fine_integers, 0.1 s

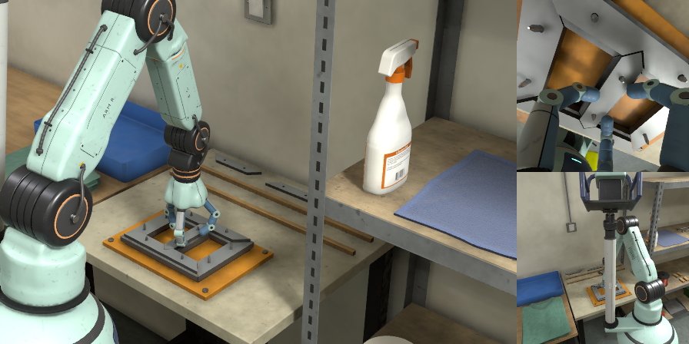R 312 218 42, -3 5 -100, 40 -92 -5, 44, tips 0 -13 138, 30 24 136, -29 24 136. Base. Camera -281 -1295 1059, 40 79 -47, 89 -45 1
31169,21827,4181,-30265,-6271,267,4357,0,-1315,13813,2959,2414,13572,-2948,2400,13588,0,0,0

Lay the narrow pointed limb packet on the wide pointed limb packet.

31165,21827,4242,-30266,-6274,265,2825,0,-1515,13713,2916,1588,13461,-2852,1516,13463,-3,-15,1
